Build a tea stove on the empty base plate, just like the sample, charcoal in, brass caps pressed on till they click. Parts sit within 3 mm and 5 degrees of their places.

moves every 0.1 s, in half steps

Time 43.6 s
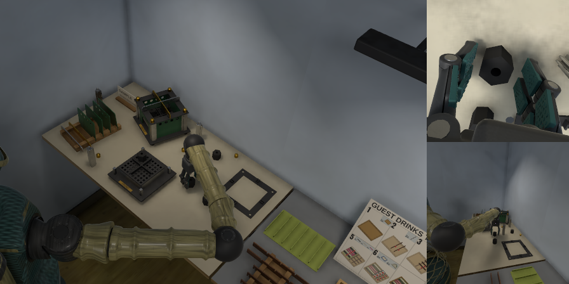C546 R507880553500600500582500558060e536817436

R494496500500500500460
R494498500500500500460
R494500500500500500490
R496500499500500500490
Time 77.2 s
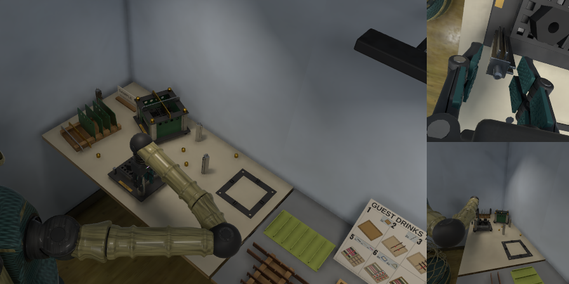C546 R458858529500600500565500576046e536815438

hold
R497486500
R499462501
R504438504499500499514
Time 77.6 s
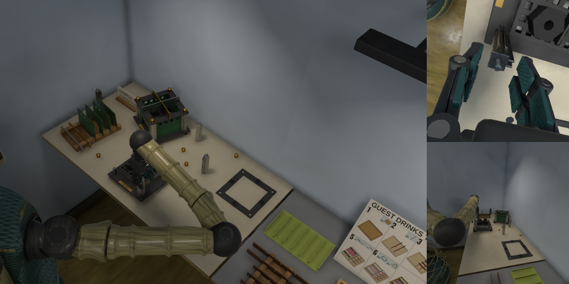C546 R458853529500600500565500576047e536815438

R516422510500502500500
R539434523500508500500
R567464540500512500500
R587488551499514499500
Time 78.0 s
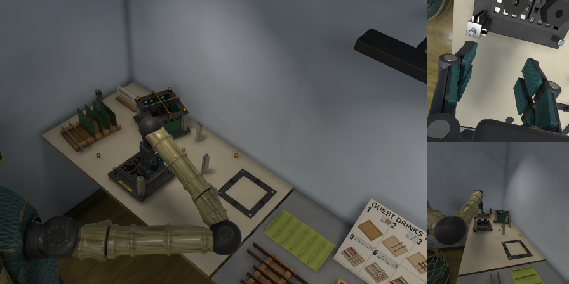C546 R466841534500600500568500573060e536814440

R593500554499516499500
R590502554500516500500
R591502552501514499500
R591502552501514496500
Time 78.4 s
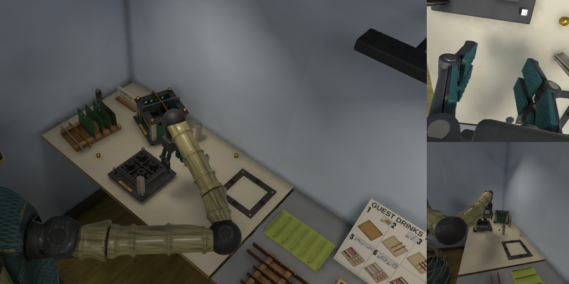C546 R489841548500600499577501564060e536814440

R591502552500516497500
R593502554501516499500
R593502554503516497500
R591504552501516496500
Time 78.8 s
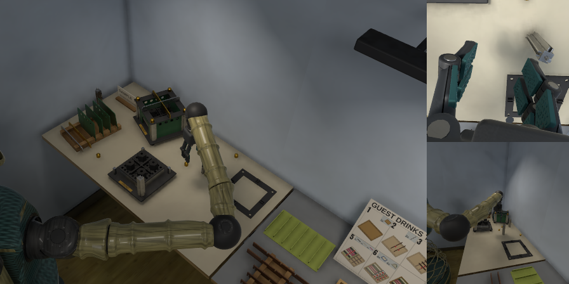C546 R510842560500600499584501554060e536812444

R588506552500514497500
R573512543501512499500
R547518529503510497500
R523516514
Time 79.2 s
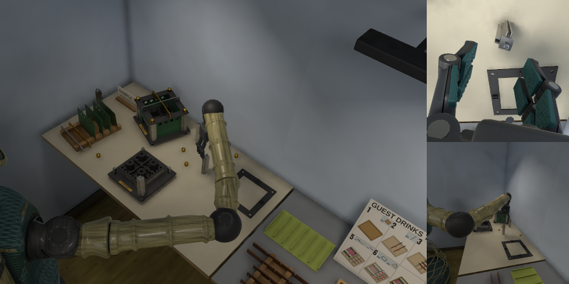C546 R524845568500600499588501547060e535810449

R506508506
hold
hold
hold
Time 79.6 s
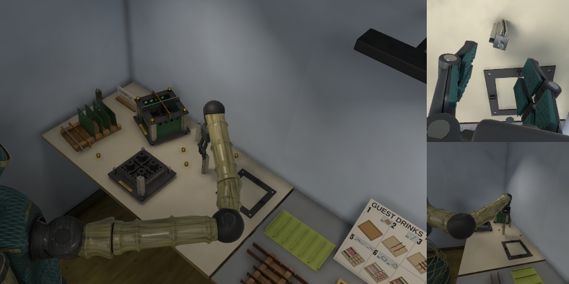C546 R525846568500600500588500547060e535810450

hold
hold
R489496500
R487496499
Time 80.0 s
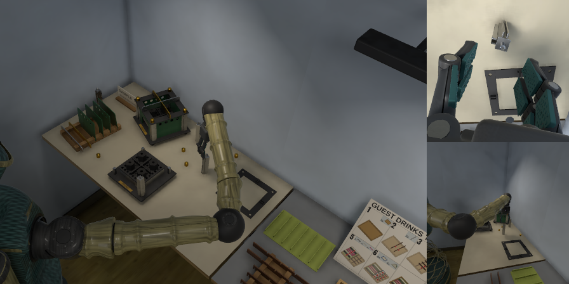C546 R524845568501600500588499547060e535810450

hold
hold
hold
hold
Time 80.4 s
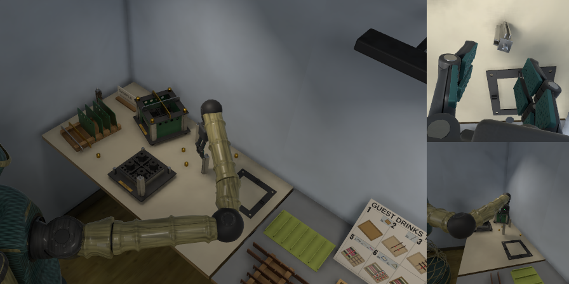C546 R523845568501600500588499547060e535810450

R501530501
R504560501499500501500
R506572500
R503570500
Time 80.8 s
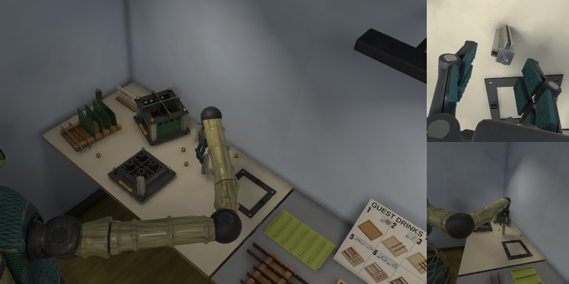C546 R523857569501600499588500547060e535811449

R503554500
R501536499
R501516499
R500504500
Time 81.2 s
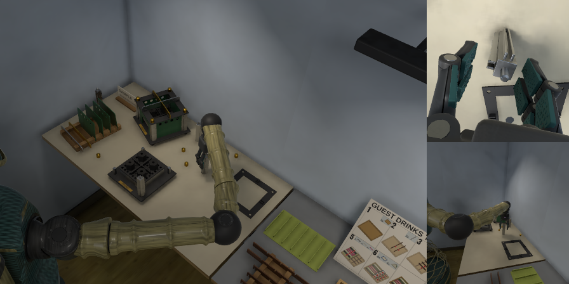C546 R524864568500600499588500547060e536812448

hold
R496498499500500500460
R494496500500500500460
R494496500500500500460
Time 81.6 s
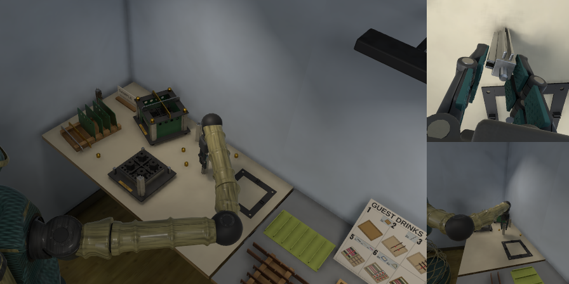C546 R524864568500600499588501547027e536812448

R494496500501500499465
hold
hold
hold
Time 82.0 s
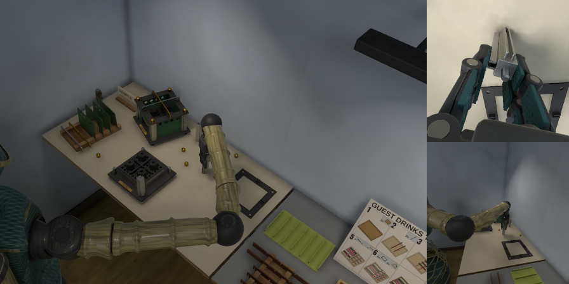C546 R524864568500600500588500547027e536812448

hold
hold
hold
R500498500
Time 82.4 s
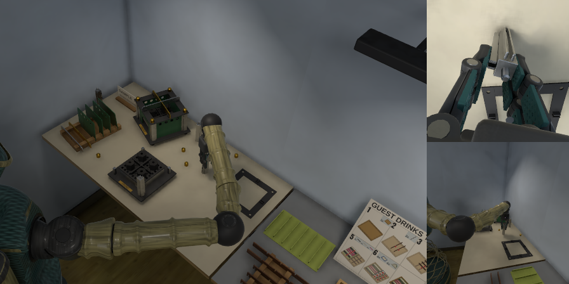C546 R524864568500600500588500547027e536812448

hold
hold
hold
R499468499
R491438497500498500500
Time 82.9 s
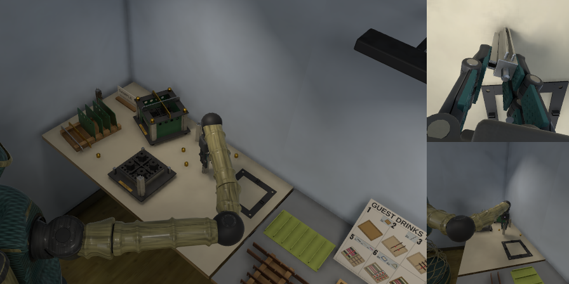C546 R524861569500600500588500547027e536812448

R460432492500488500500
R425442486500480500500
R401454482499474499500
R392462479497472500500
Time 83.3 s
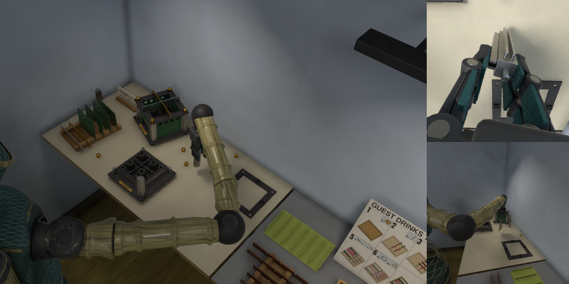C546 R511848565501600500581499558027e535810449

R389468479499472501500
R395472479499472501500
R409488482499476501500
R430506485499482501500
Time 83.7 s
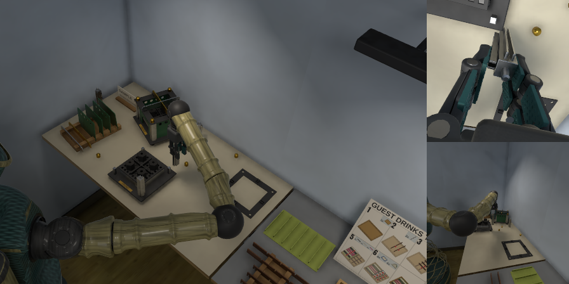C546 R489843561502600500568499573027e535807453

R463512492500490503500
R494510497500496503500
hold
hold
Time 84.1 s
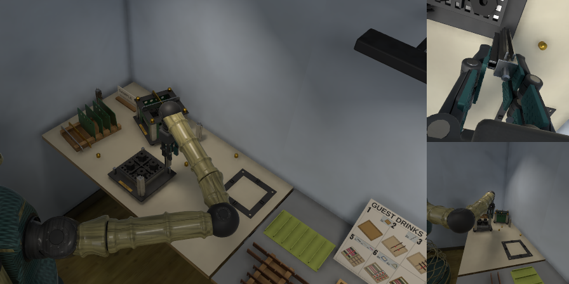C546 R483844560501600499565499576027e535808452

R506502500
hold
R490492499
R489492500
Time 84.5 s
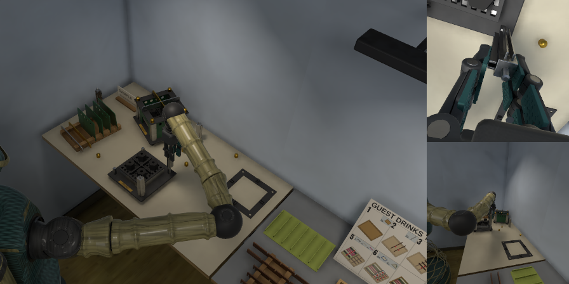C546 R485845560500600499565500576027e535808452

hold
hold
hold
hold
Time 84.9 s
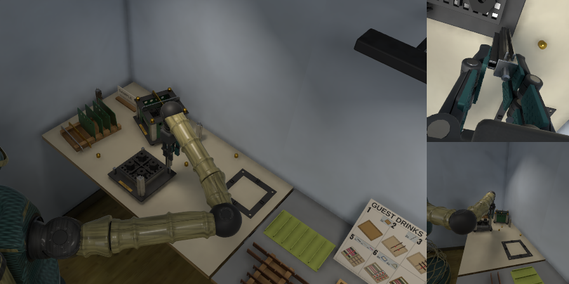C546 R484844560501600499565500576027e535807453

R501508499
R503516500
R504518501
R503514500
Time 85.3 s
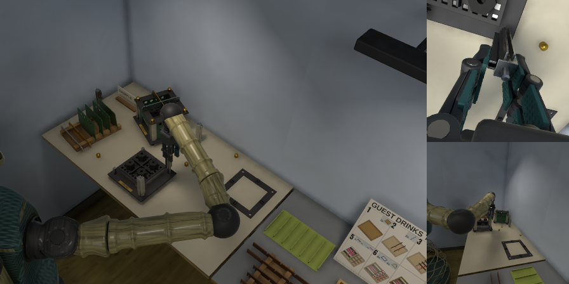C546 R484847560501600499565500576027e535808452

R497510500
R494508500
R493514499
R496522499
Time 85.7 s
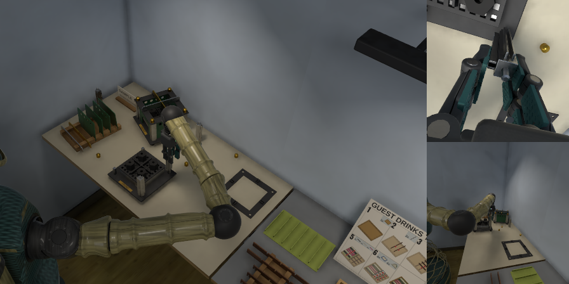C546 R484850560501600499565500576027e535809452

R499530499501498501500
R500536497
R501530499
R501522499
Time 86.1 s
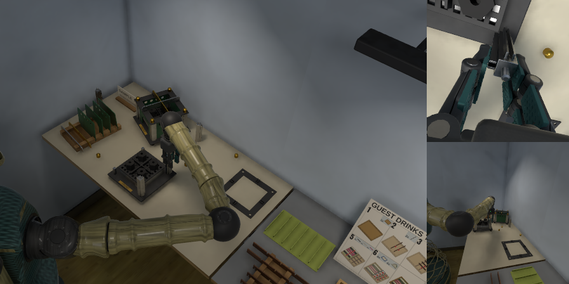C546 R484857560501600500564499577027e535810450

hold
hold
R499502499
hold
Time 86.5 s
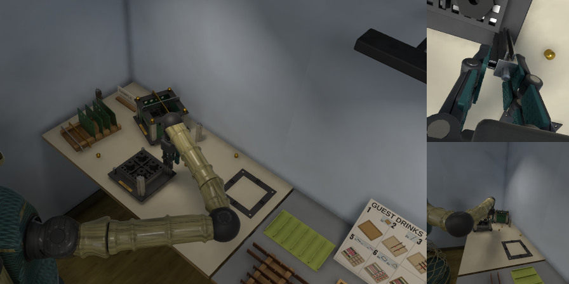C546 R484858560500600500564500577027e535811450

R499504499500500500519
hold
hold
hold
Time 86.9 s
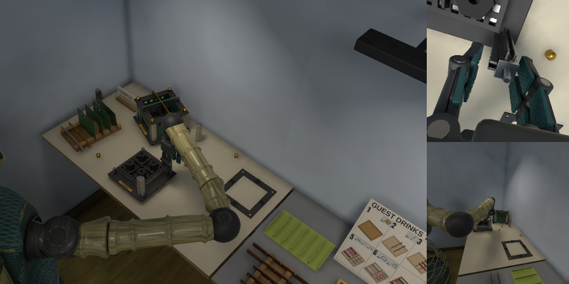C546 R484859560500600500564500577047e535811450

R497492500
R497472500
R499450501500502500514
R503430506499504499500
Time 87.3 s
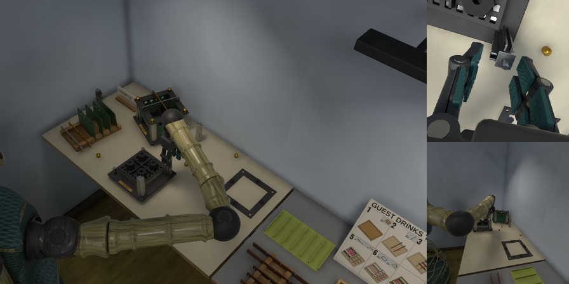C546 R484851560500600500565500576051e535810450

R507422515499508499500
R515444537500520500500
R523474553500530500500
R529494562500534500500e491488547
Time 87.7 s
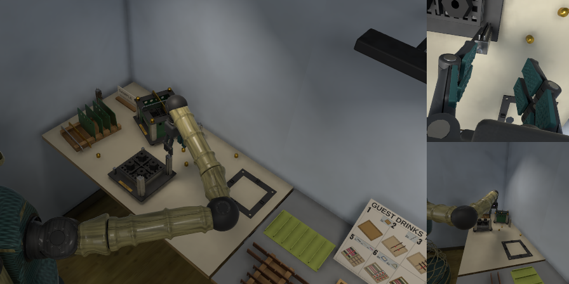C546 R488841569500600500577500564060e534805457

R529500562500534500500e489486545
R529502562500534500500e488484547
R529498562501534499500
R528502563500534497500
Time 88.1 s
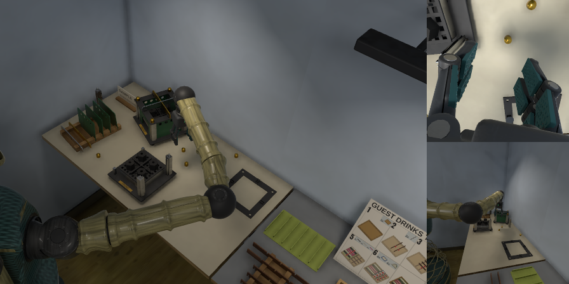C546 R495841583500600499591501542060e531802467

R528500563500534497500
R529502562501536499500
R531502560501536499500
R529500562501534499500
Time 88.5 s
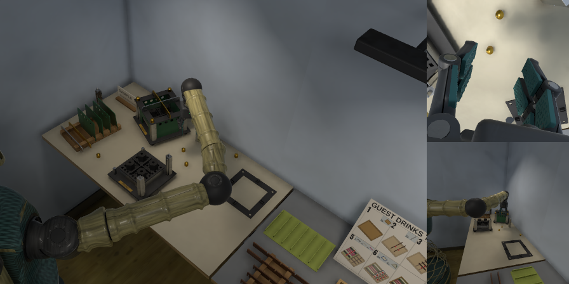C546 R502842597500600499599501516060e527798478

R528500563501534499500
R529502562501534499500e478492548
R531502560503534497500e477492550
R531506560501534496500e474494553
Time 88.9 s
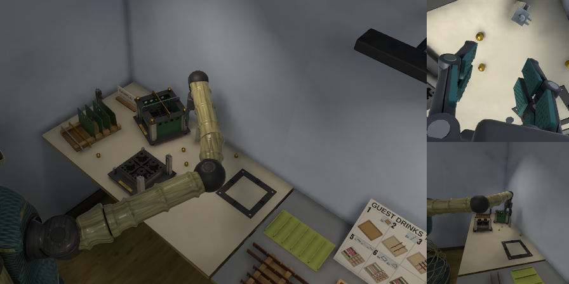C546 R508842611500600499599500490060e522795489

R528508558501532499500
R519516544501524499500
R513518527501516499500
R507512513501508499500
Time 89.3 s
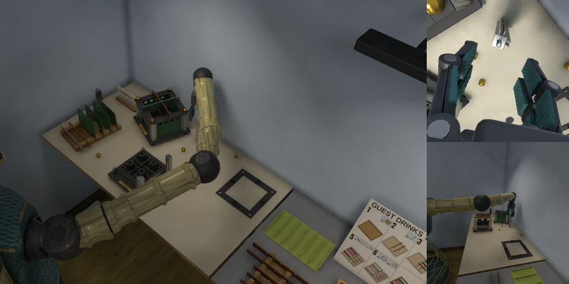C546 R512846619500600499597500474060e517794498

hold
R497500500
hold
hold
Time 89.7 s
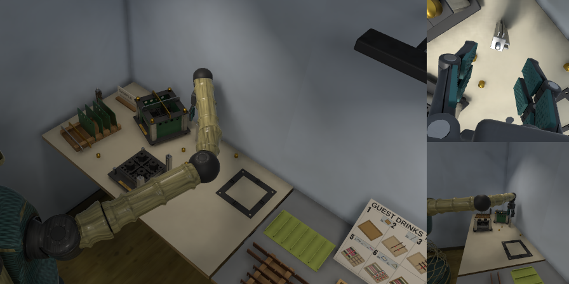C546 R512846620500600499596500474060e517795498

hold
R501498499
R503500497
hold
hold
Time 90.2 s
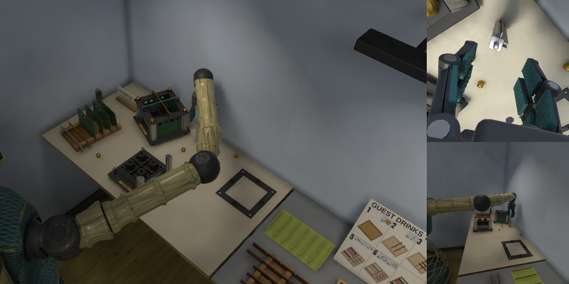C546 R513846619500600500596500474060e517795498

hold
R496524501
R493552502
R494564500
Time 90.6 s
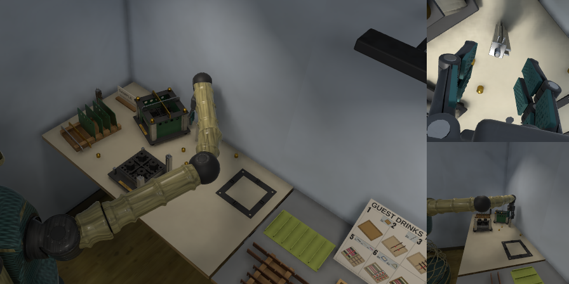C546 R512854620500600499596500474060e517796498

R497560500e504526499
R499546499
R499530499501500499500
R499512499
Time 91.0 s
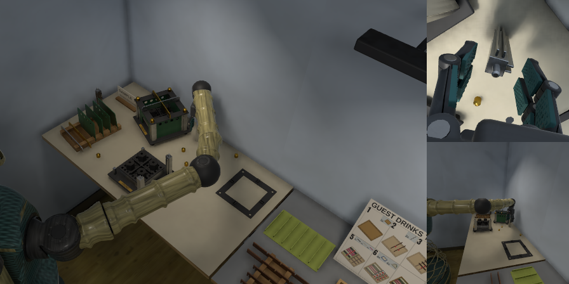C546 R512864619501600500596499474060e518800498

hold
hold
R497498500500500500460
R499498499500500500460
R499498499500500500460
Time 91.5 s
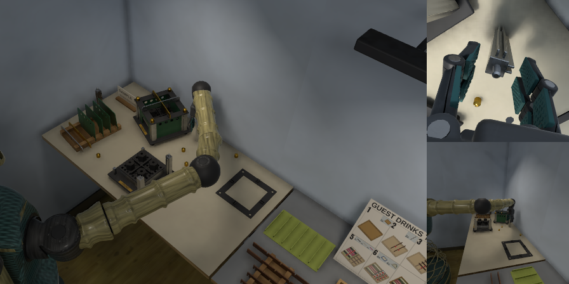C546 R512864619501600500596499474044e518800498

R499498499500500500460
R497498500500500500490
R499498501500500500490
R499498501500500500490
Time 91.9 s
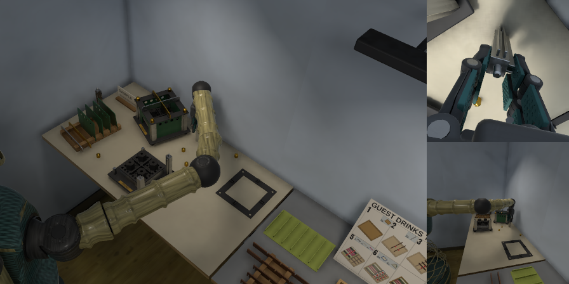C546 R512864619500600500596499474027e518800498

R499498499
hold
hold
hold
